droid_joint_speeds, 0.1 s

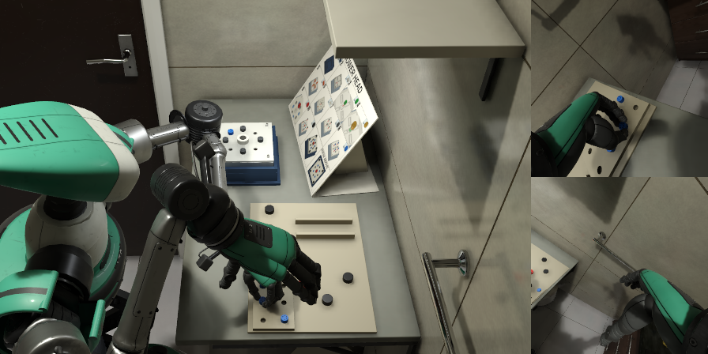R joints 137 52 -64 87 -91 116 -145, 439 -272 485, 0 0 -100, 100 0 0, 96, tips 15 -12 123, 21 106 124, 4 106 125, -13 107 122, -28 104 102. L joints 87 44 -88 128 46 -68 60, 435 13 34, 2 -1 -100, -87 50 -2, 9, tips 15 -34 124, 24 -59 126, 6 -58 125, -10 -40 64, -21 -39 58. Torso joints 206. Base. Camera 427 -762 1154, 1 72 -69, 100 -1 1

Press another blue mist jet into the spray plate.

[0.00, 0.00, 0.00, 0.00, 0.00, 0.00, 0.00, 0.00, 0.000, 0.000, 0.000, 0.000, 0.000, 0.000, 0.000, 0.000, 0.000, 0.000, 0.000, 0.000, 0.000, 0.000, 0.000, 0.02, -0.01, 0.02, -0.03, 0.04, 0.00, -0.02, 1.00, 0.000, 0.000, 0.000, -0.004, 0.016, -0.007, 0.008, 0.016, -0.004, 0.000, -0.005, -0.017, 0.000, 0.000, 0.000, 0.000, 0.000, 0.000, 0.00]
